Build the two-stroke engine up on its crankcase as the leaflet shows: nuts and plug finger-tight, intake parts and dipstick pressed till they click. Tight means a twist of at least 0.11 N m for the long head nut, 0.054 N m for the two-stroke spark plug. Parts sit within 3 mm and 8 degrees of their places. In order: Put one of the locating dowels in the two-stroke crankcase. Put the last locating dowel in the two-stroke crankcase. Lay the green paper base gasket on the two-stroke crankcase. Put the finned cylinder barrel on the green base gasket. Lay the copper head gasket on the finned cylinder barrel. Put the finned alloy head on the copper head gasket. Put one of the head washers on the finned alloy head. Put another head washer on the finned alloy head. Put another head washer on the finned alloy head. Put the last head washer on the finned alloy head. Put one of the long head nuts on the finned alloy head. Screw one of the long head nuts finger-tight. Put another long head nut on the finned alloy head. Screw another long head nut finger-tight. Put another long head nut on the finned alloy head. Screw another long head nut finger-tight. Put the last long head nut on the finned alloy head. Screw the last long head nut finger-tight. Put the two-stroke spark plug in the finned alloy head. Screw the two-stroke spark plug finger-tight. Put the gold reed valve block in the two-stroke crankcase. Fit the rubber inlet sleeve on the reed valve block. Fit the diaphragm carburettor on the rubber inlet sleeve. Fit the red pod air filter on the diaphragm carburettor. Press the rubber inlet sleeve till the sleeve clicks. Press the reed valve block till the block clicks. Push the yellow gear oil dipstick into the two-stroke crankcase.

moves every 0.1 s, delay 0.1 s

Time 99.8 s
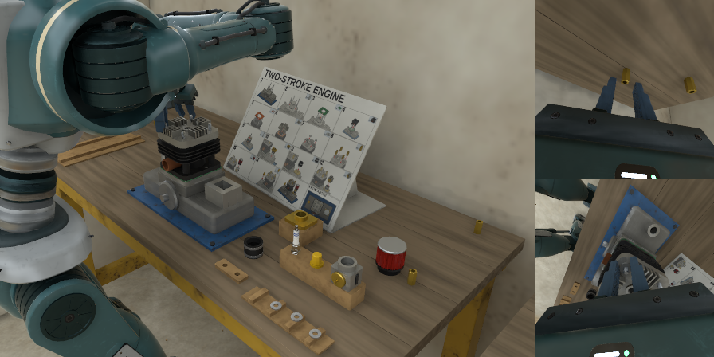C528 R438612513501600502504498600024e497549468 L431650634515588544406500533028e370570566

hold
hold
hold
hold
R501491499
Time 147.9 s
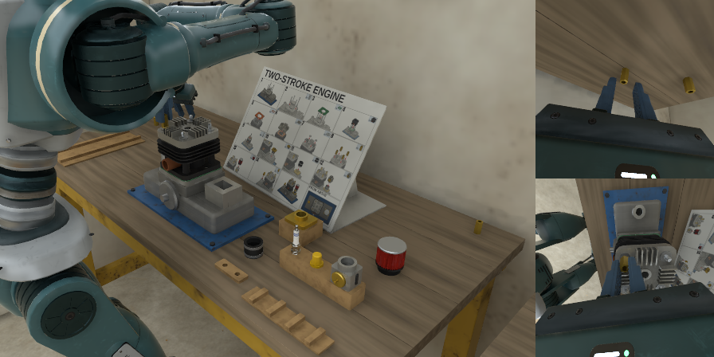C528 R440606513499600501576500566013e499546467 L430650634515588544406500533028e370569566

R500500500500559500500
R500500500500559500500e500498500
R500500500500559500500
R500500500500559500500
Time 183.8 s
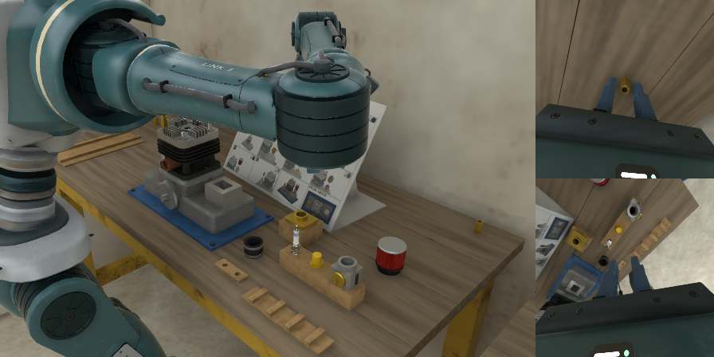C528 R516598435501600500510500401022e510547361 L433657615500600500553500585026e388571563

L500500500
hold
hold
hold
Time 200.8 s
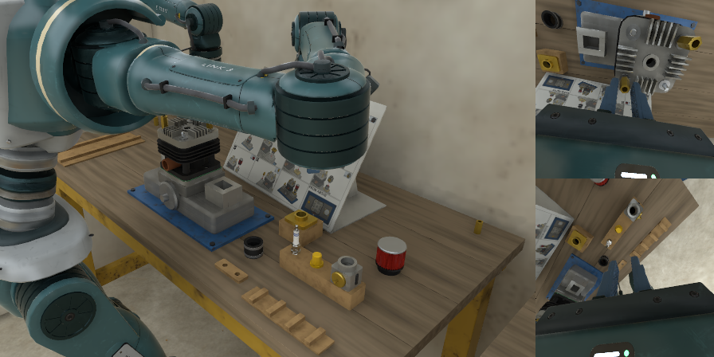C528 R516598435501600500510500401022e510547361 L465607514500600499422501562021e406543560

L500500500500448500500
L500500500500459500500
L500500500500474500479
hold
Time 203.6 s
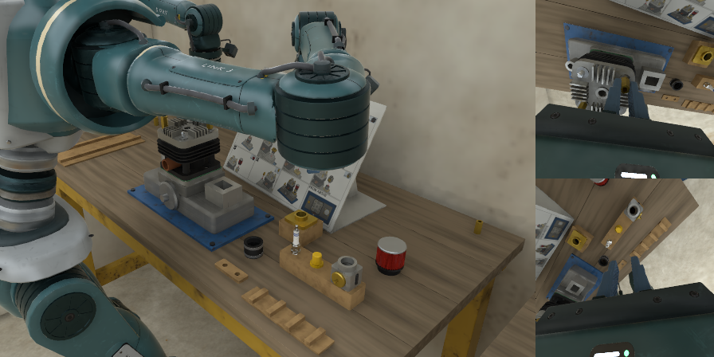C528 R516598435501600500510500401022e510547361 L464607514499600500549500413013e407545560

L501500500500559500500
L501500500499559500500
L501500500499552500500
L501500500500541499500
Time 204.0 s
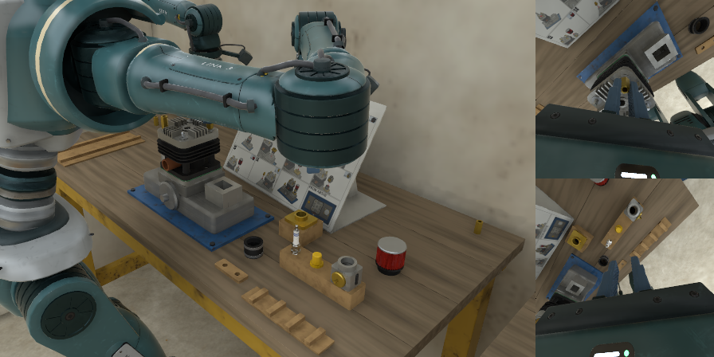C528 R515598435501600500510500401022e510547361 L464607514499600500468500405013e407545560

L501500500500526499500
hold
hold
L501500500500500500500
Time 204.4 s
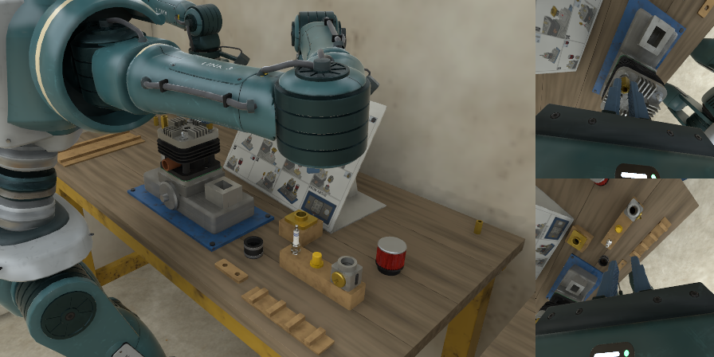C528 R515598435501600500510500401022e510547361 L465607514500600500446500416013e407546560

hold
hold
L501500500500500500514
L501500500500500500508
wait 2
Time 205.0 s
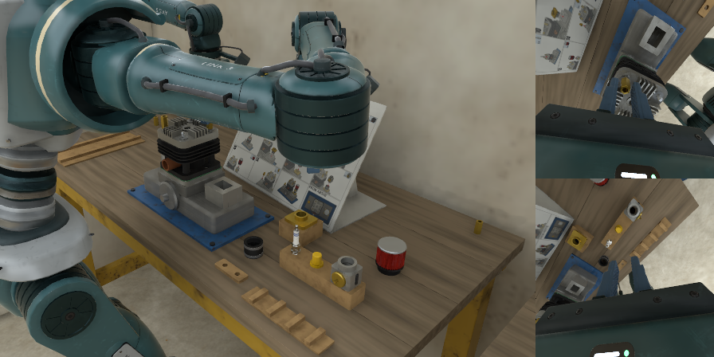C528 R516598435501600500510500401022e510547361 L465607514500600500446500416027e407546560

L499500500500493500500
L499500500500481500500
L500500500500467500500e500498500
L500500500500453500500
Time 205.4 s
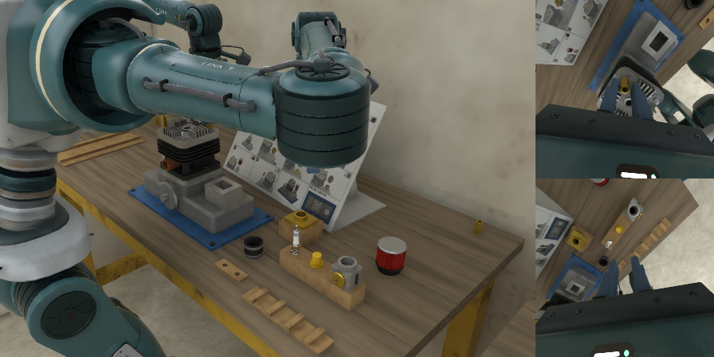C528 R516598435501600500510500401022e510547361 L465607514500600500480500402021e407545560

L500500500500444500500
L500501500500442500500
L500500500500442500500e501497499
L500500500500441500500
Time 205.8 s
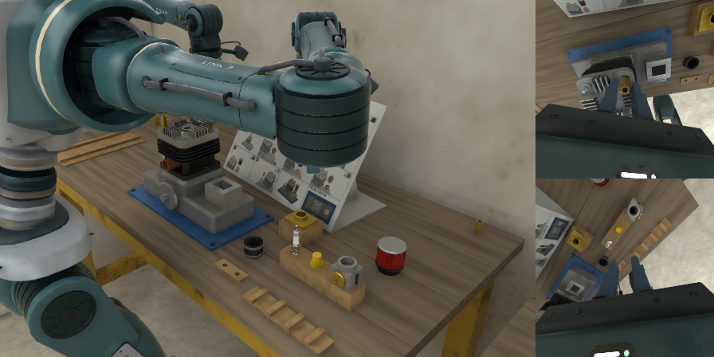C528 R516598435501600500510500401022e510547361 L465607514500600500552500415021e407545560

L500500500500441500500
L500500500500441500500
L500500500500441500500
L500500500500442500500
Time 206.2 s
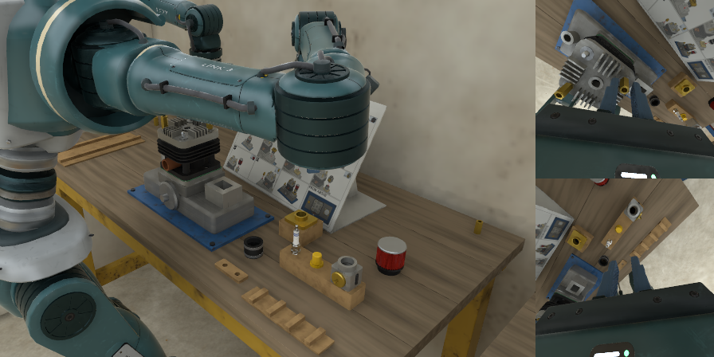C528 R516598435501600500510500401022e510547361 L465607514499600500599500485021e407545560

L500500500500441500500e498497501
L500500500500441500500
L500499500500441500500
L500499500500441500500
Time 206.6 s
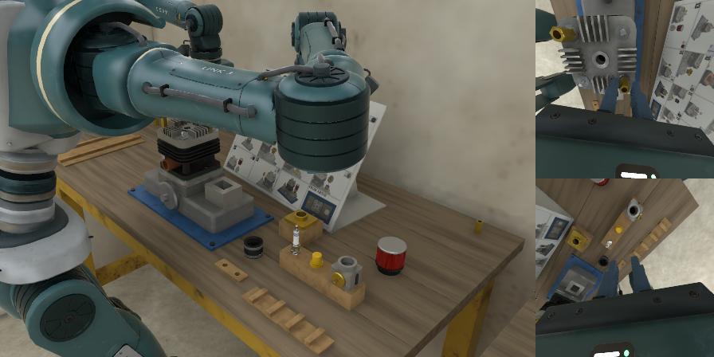C528 R516598435501600500510500401022e510548361 L465607514500600499575501566021e406544560

L500500500500441500500
L500501500500442500500
L500501500500441500500
L500500500500442500500
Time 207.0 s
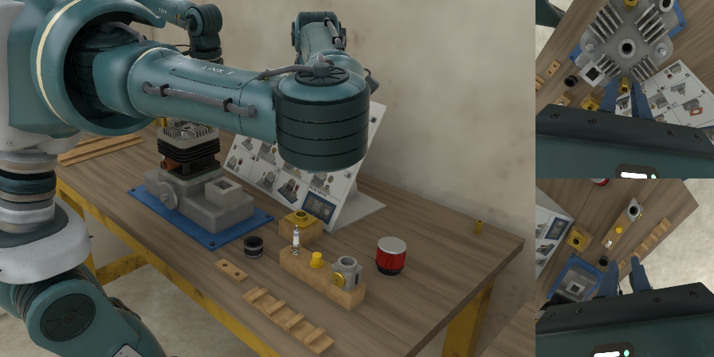C528 R516598435501600500510500401022e510548361 L465607514500600499497501600021e406544560

L500500500500442500500e500496500
L500500500500441501500
L500500500500441501500
L500500500500441500500
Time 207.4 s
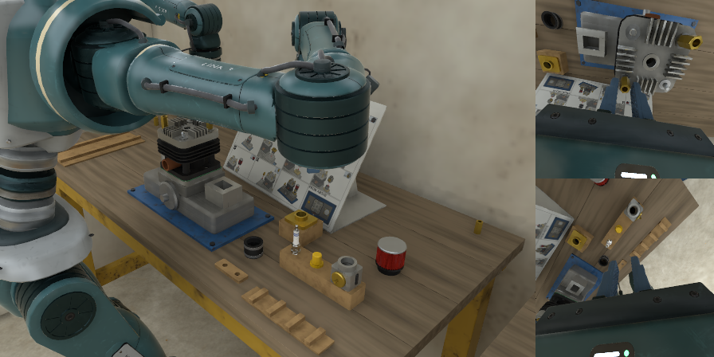C528 R516598435501600500510500401022e510547361 L465607514500600499422500563021e406543560

L500500500500447500500
L500500500500459500500
L500500500500474500479
L500500500500488500500
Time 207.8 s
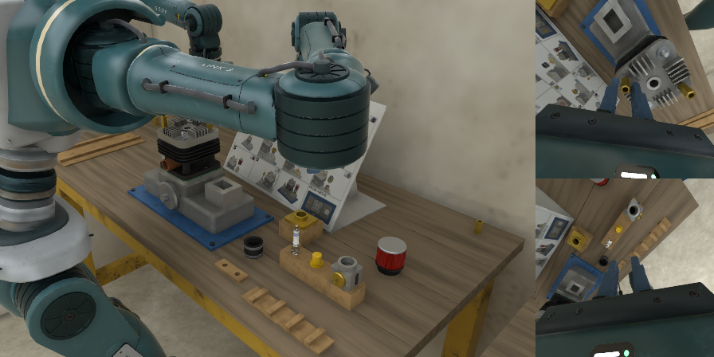C528 R516598435501600500510500401022e510547361 L465607514501600500400501506017e406544560

hold
hold
L500500500500507500500
L500500500500519500500
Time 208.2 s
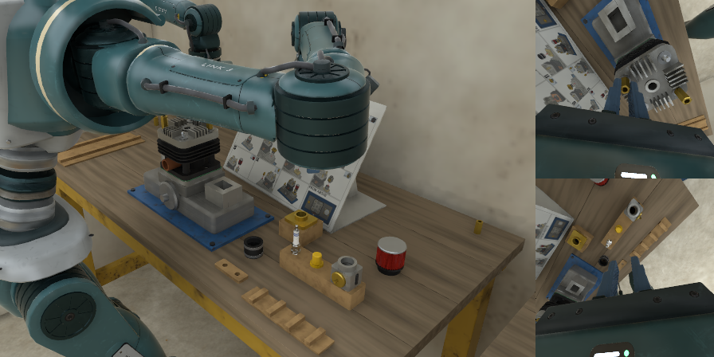C528 R516598435501600500510500401022e510547361 L465607514500600500400500507013e406544560

L500500500500533500500e500499500
L500500500500547500500
L500500500500556500500
L500500500500559500500
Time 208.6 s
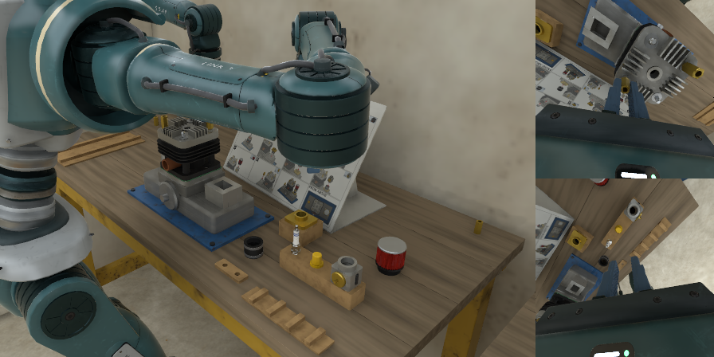C528 R516598435501600500510500401022e510547361 L465607514500600499424500565013e406544560

L500500500500558500500
L500500500500559500500e500498500
L500500500500559500500
L500500500499559500500
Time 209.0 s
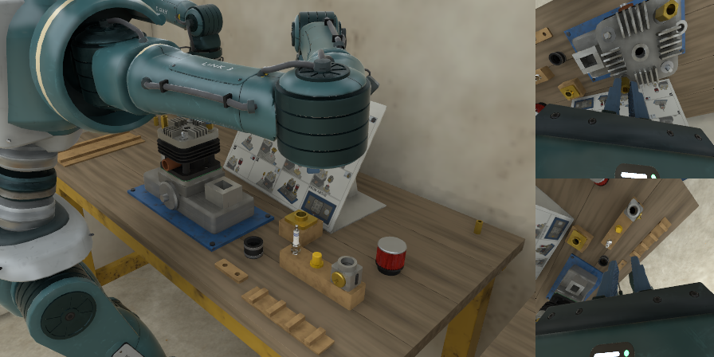C528 R516598435501600500510500401022e510547361 L465607514500600500500500600013e407544560

L500500500499560500500
L500500500499559500500
L500500500499558500500
L500500500499559500500e500500500
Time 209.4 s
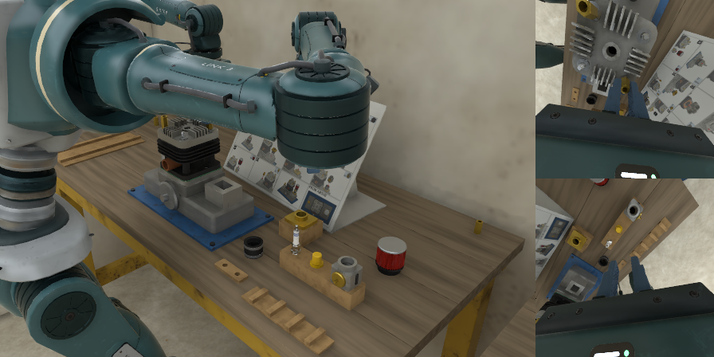C528 R516598435501600500510500401022e510547361 L465607514499600500584501554013e407545560

L500500500499559500500
L500500500499559500500
L500500501499560500500
L500500501499558500500
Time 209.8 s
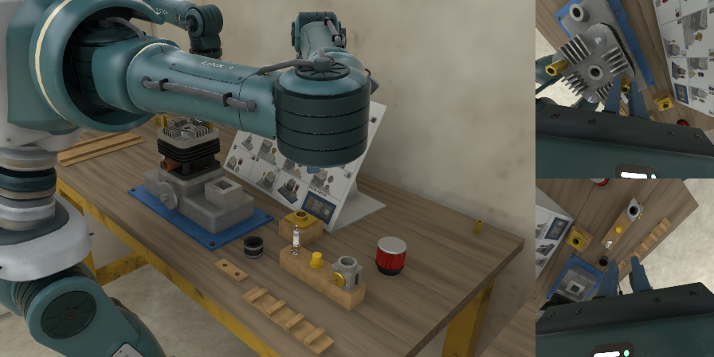C528 R516598435501600500510500401022e510547361 L465607514499600500598501481013e407545560

L500500501500558500500e500499500
L501500501500559500500
L501500500500559500500
L501500500500558499500
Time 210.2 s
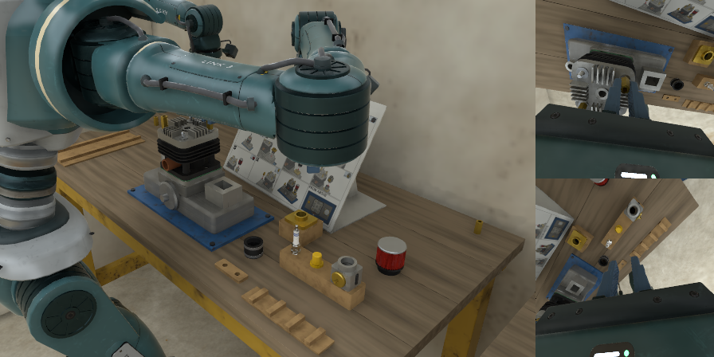C528 R515598435501600500510500401022e510547361 L464607514499600500549501413013e407545560

L501500500499559499500
L501500500499559500500
L501500500500552500500e500498500
L501500500500541500500
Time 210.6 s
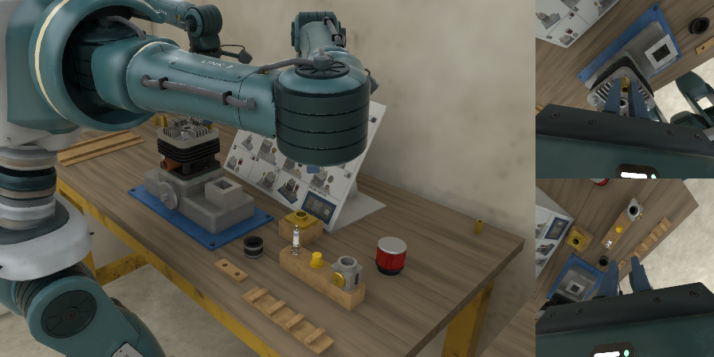C528 R515598435501600500510500401022e510547361 L464607514500600500468500405013e407546560

L501500500500525500500
L501500500500511500500
hold
hold
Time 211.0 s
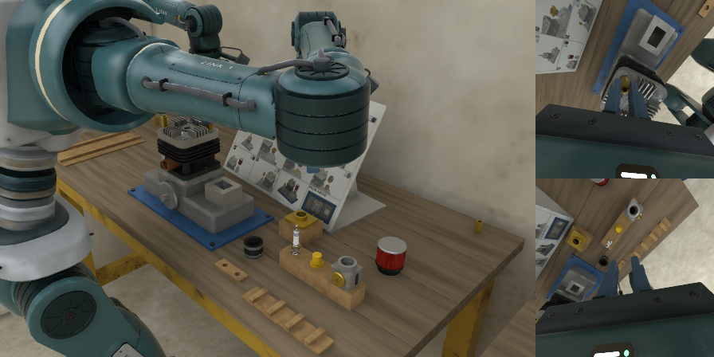C528 R515598435501600500510500401022e510547361 L464607514500600500447500415013e407545560

L501500500500500500515
L501500500500500500508
hold
hold
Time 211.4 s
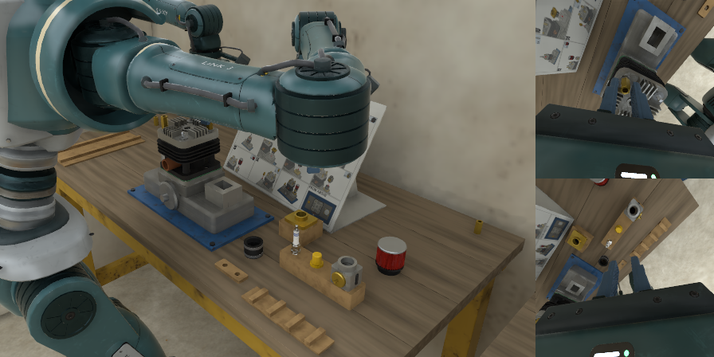C528 R516598435501600500510500401022e510547361 L465607514500600500446500416021e407545560

L499500500500498500500
L500500500500488500500
L500500500500474500500
L500500500500459500500
L500500500500448500500
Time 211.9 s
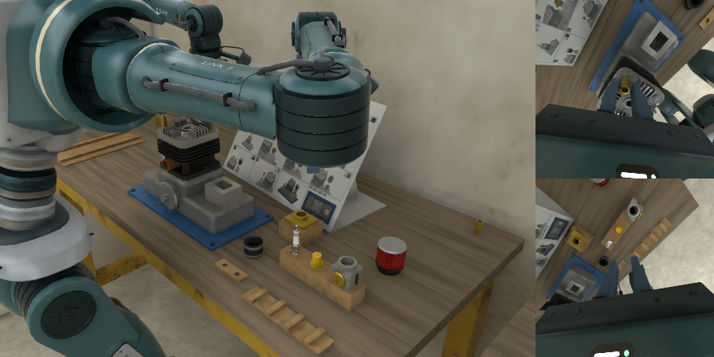C528 R516598435501600500510500401022e510547361 L465607514500600500471500404021e407546560

L500500500500443500500e501497499
L500500500500441500500
L500500500500441500500
L500500500500441500500
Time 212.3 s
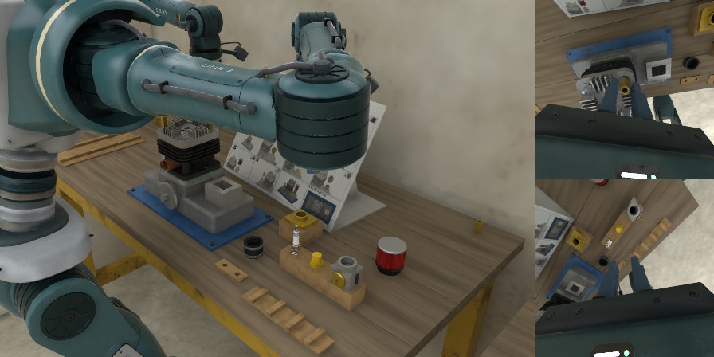C528 R516598435501600500510500401022e510548361 L465607514500600500552500415021e407545560

L500500500500442500500
L500500500500441500500
L500500500500441500500
L500500500500441500500e500497500
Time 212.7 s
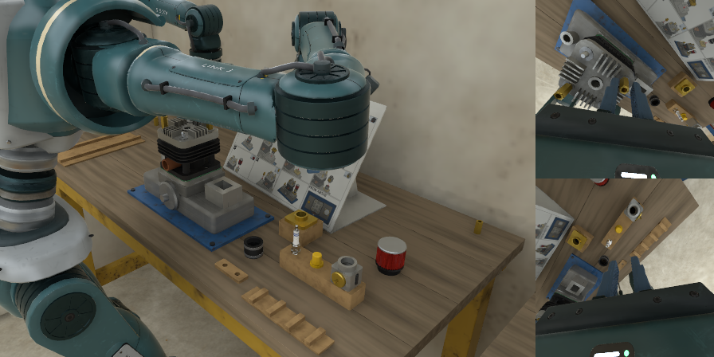C528 R516598435501600500510500401022e510548361 L465607514500600500599500485021e407545560

L500500500500441500500
L500500500500442500500
L500500500500441500500
L500500500500440500500
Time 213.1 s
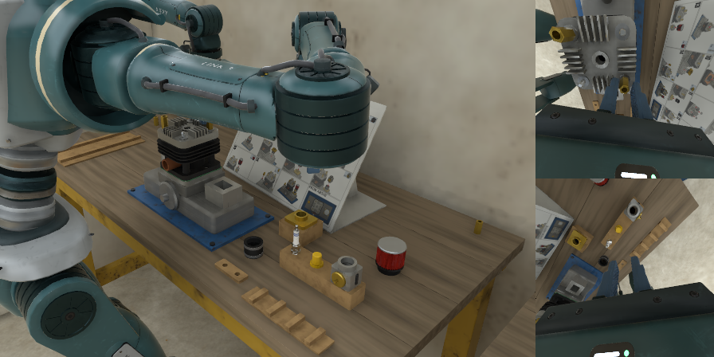C528 R516598435501600500510500401022e510547361 L465607514500600499567501574021e406545560

L500500500500442500500e501497499
L500500500500441500500
L500500500500441500500
L500500500500442500500
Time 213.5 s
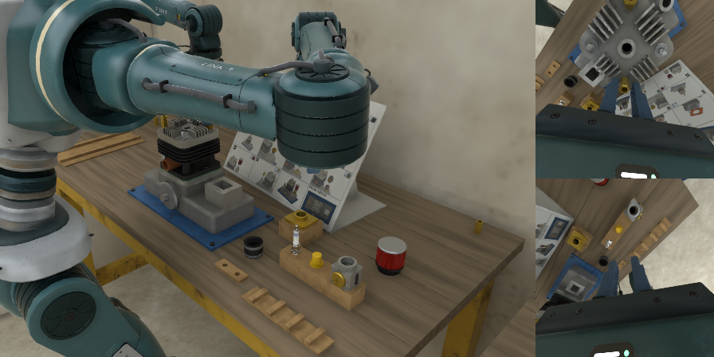C528 R516598435501600500510500401022e510547361 L465607514500600499498501600021e406544560

L500500500500441500500
L500500500500440500500
L500500500500441501500e500496500
L500500500500444501500
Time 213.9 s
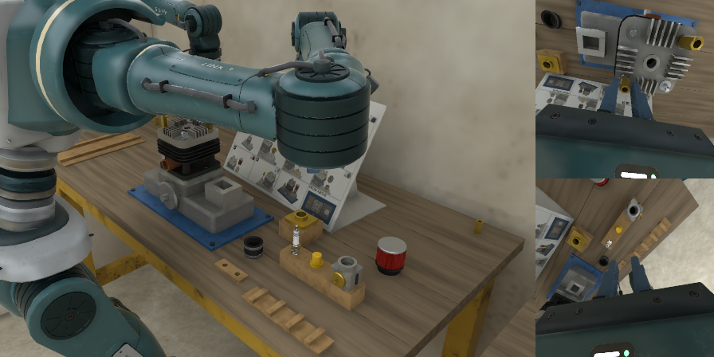C528 R516598435501600500510500401022e510547361 L465608514500600500422501563021e406544560

L500500500500453500500
L500500500500466500479
L500500500500482500500
L500500500500494500500
